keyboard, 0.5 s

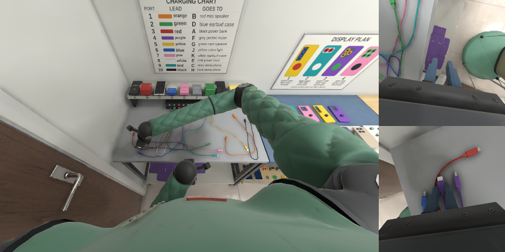R -307 733 377, -47 88 6, 13 0 99, 15. L 14 706 211, 13 94 30, 6 30 -95, 21. Base. Head -9 54. Camera 1550, 0 82 58, 100 0 0

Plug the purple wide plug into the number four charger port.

R> r35 w1 x15
